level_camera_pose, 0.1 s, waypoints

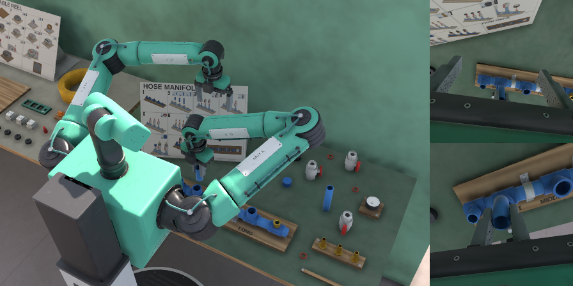R -115 1298 1139, -1 100 0, 78 1 -63, 24. L -54 1139 1318, 0 100 0, 87 0 -49, 110. Base. Camera 1443, -3 71 70, 100 5 0
R471825535499600500578501437024 L486785579500600500587500451110 B500500500

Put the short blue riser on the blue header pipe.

R470825533501600500578500437000
